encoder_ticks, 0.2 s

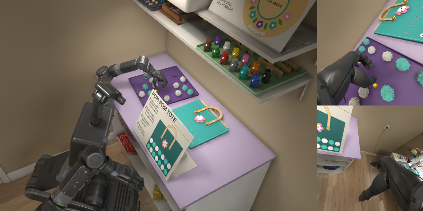R joints 57 111 17 123 118 -94 37, 319 -345 1044, 0 0 -100, 100 0 0, 96, tips 15 -12 123, 21 106 124, 4 106 125, -13 107 122, -28 104 102. L joints 122 107 -79 117 87 -79 17, 402 505 873, 0 0 -100, -99 -11 0, 28, tips 15 -26 124, 23 -68 125, 6 -69 125, -10 -40 66, -21 -39 59. Torso joints 101. Base. Camera 514 -955 2060, -6 73 -68, 100 6 -3
2701,3312,2240,3449,3394,979,2466,96,15,-12,123,21,106,124,4,106,125,-13,107,122,-28,104,102,3440,3260,1149,3377,3035,1151,2239,28,15,-26,124,23,-68,125,6,-69,125,-10,-40,66,-21,-39,59,101,0,0,2048

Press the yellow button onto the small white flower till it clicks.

2701,3311,2240,3449,3394,979,2466,96,15,-12,123,21,106,124,4,106,125,-13,107,122,-28,104,102,3441,3321,1164,3361,3064,1144,2167,28,15,-25,125,23,-68,125,6,-69,125,-10,-40,67,-21,-39,59,101,0,0,2048
